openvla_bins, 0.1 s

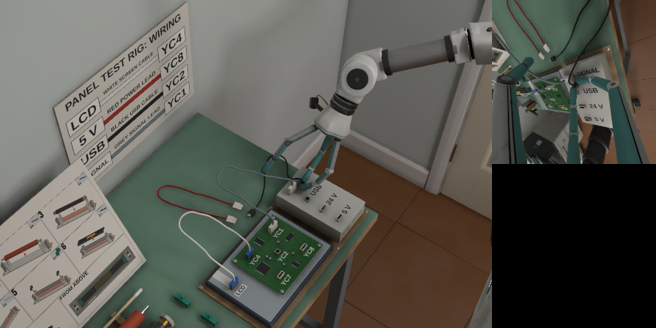R 132 42 1721, -40 82 42, 91 32 25, 68, tips 0 -96 200, 11 5 200, -12 5 199. Base. Camera 1437, 0 -63 -78

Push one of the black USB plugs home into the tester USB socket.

130 128 126 136 132 135 96 128 128 128 128 128 128 128 128 128 128 128 128
